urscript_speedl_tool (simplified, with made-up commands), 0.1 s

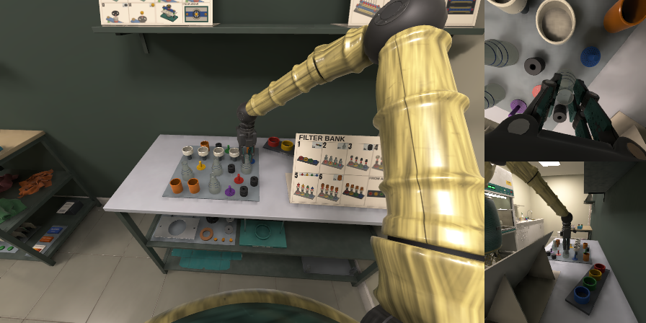R 20 547 683, 0 100 0, 97 0 22, 24. Base. Head -13 40. Camera 644, 0 64 76, 100 0 0

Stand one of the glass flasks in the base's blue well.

speedl(in_tool([-0.002, 0.010, -0.080, 0.00, 0.00, 0.00]), a=5)
rq_move(215)
set_base([0.000, 0.000, 0.00])
set_head([0.00, 0.00])
